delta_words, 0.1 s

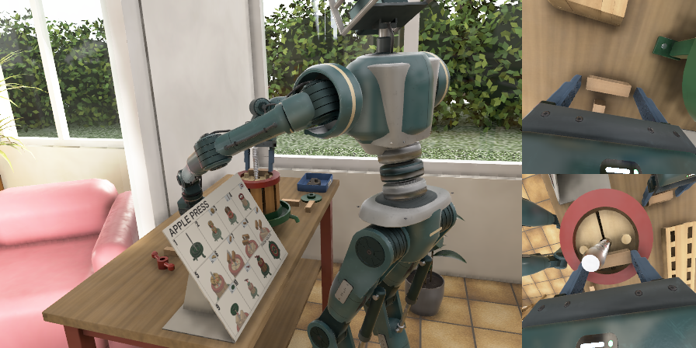R -34 424 1419, -8 98 -20, -94 0 35, 75. L -252 620 1372, 7 98 19, 94 0 -33, 94. Base. Camera 648, -2 30 95, 100 6 0

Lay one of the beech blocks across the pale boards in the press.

R down 2 tipaway 0 open 15 L right 0 close 40 B500500500
